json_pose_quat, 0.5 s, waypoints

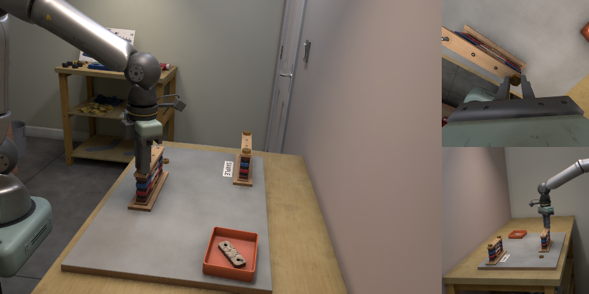R 8 -386 124, 0 0 -100, -80 -60 0, 23. Base. Camera -752 -579 501, 93 2 -38, 5 -99 8
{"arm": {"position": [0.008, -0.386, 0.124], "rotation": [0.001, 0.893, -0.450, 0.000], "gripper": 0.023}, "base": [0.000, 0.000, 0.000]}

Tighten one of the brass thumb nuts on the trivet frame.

{"arm": {"rotation": [0.001, 0.757, -0.654, 0.000], "gripper": 0.000}}
